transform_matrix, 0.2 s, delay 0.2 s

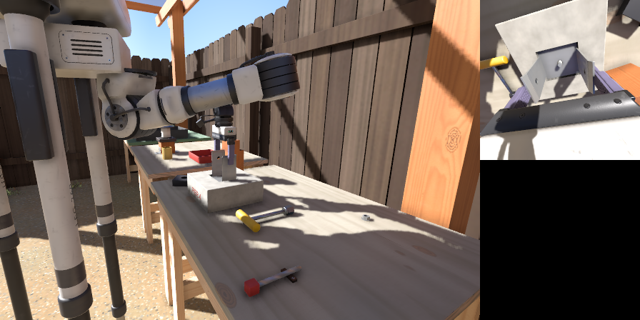R 521 203 154, 0 0 -100, -21 98 0, 104. Base. Camera 315 -668 358, 29 93 -23, 96 -29 1
matrix: -0.978 -0.208 -0.002 0.521 -0.208 0.978 0.001 0.203 0.002 0.002 -1.000 0.154; gripper: 0.104
base: 0.000 0.000 0.000

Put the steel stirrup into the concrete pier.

matrix: -0.978 -0.207 -0.003 0.521 -0.207 0.978 0.002 0.203 0.002 0.003 -1.000 0.154; gripper: 0.110
